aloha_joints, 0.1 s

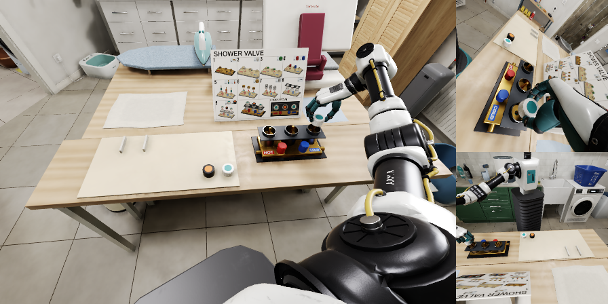R joints 39 63 53 85 -99 -78, 403 -622 144, 0 0 -100, 62 78 0, 36, tips 15 21 124, 24 72 125, 6 72 125, -10 43 56, -22 42 51. Torso joints 335. Base. Camera 80 -45 630, 54 -32 -78, -48 -88 2
[0.674, 1.106, 0.923, 1.491, -1.724, -1.360, 0.37, 0.015, 0.021, 0.124, 0.024, 0.072, 0.125, 0.006, 0.072, 0.125, -0.010, 0.043, 0.056, -0.022, 0.042, 0.051, 0.335, 0.000, 0.000, 0.000]

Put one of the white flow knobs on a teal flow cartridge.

[0.665, 1.095, 0.905, 1.484, -1.709, -1.380, 0.22, 0.017, 0.050, 0.116, 0.022, 0.056, 0.122, 0.006, 0.058, 0.120, -0.010, 0.043, 0.056, -0.022, 0.042, 0.051, 0.335, 0.000, 0.000, 0.000]
